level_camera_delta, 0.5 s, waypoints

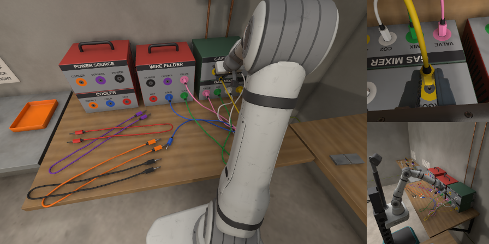R 178 434 710, -12 79 60, -98 -1 -19, 18. Base. Head -15 47. Camera 624, 0 73 69, 100 0 0

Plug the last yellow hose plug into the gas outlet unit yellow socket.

R494500536500501500482 B500500500
